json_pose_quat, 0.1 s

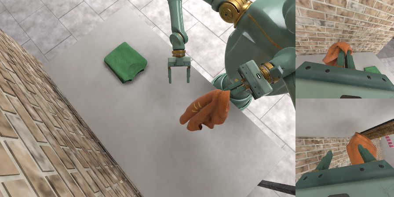R 390 -217 1016, 60 66 -46, -75 67 0, 80. L 437 -7 1354, 91 -33 -27, -34 -94 0, 5. Base. Camera 729 3 1979, -16 -26 -95, -74 67 -6
{"right": {"position": [0.390, -0.217, 1.016], "rotation": [0.477, -0.349, 0.778, 0.211], "gripper": 0.080}, "left": {"position": [0.437, -0.007, 1.354], "rotation": [0.105, 0.783, -0.139, 0.597], "gripper": 0.005}, "base": [0.000, 0.000, 0.000]}

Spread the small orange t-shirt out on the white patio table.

{"right": {"position": [0.381, -0.195, 1.001], "rotation": [0.508, -0.311, 0.777, 0.204], "gripper": 0.070}, "left": {"gripper": 0.000}}
